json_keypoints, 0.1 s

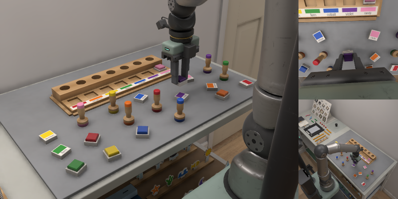R 381 -60 934, -1 0 -100, 6 -100 0, 32. Camera -229 556 1371, 67 -54 -51, -64 -77 -1
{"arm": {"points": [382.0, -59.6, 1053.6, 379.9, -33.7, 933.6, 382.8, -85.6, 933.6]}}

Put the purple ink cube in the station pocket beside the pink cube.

{"arm": {"points": [436.1, -61.9, 1054.6, 435.4, -41.2, 934.5, 437.2, -83.1, 934.6]}}
